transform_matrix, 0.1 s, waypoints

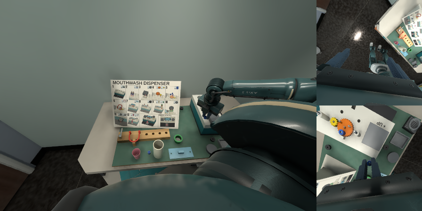R 273 -500 178, 2 -20 -98, -100 -10 0, 13. L 392 278 620, 0 0 -100, 0 -100 0, 110. Base. Head -35 42. Camera 98 -48 619, 61 -43 -67, -57 -82 0
right matrix: 0.093 -0.995 0.018 0.273 -0.975 -0.095 -0.201 -0.500 0.202 0.001 -0.979 0.178; gripper: 0.013
left matrix: 1.000 0.000 0.001 0.392 0.000 -1.000 0.000 0.278 0.001 0.000 -1.000 0.620; gripper: 0.110
base: 0.000 0.000 0.000
head: -0.611 0.733

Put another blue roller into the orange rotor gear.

right matrix: 0.009 -1.000 0.002 0.283 -0.979 -0.009 -0.205 -0.505 0.205 0.000 -0.979 0.182; gripper: 0.000
left matrix: 1.000 -0.001 0.001 0.392 -0.001 -1.000 0.000 0.278 0.001 0.000 -1.000 0.620
head: -0.610 0.732
